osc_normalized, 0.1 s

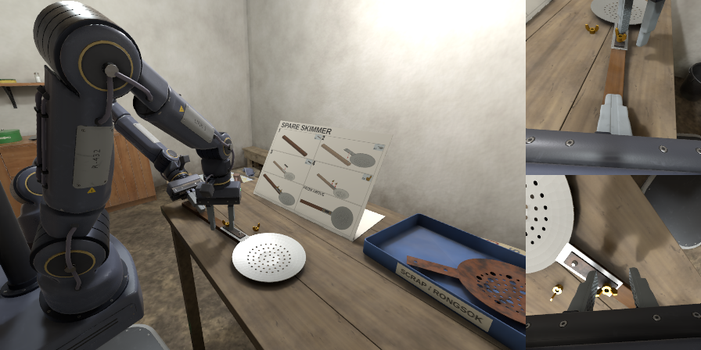R 364 -249 39, 1 0 -100, -66 75 0, 41. L 395 -103 28, -1 -84 -55, -100 2 0, 0. Base. Camera 10 -726 400, 69 63 -35, 66 -75 -3

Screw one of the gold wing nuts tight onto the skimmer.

[-0.032, 0.039, 0.000, 0.000, 0.000, 0.000, 0.26, 0.000, 0.000, 0.000, 0.000, 0.000, 0.000, 1.00, 0.000, 0.000, 0.000]
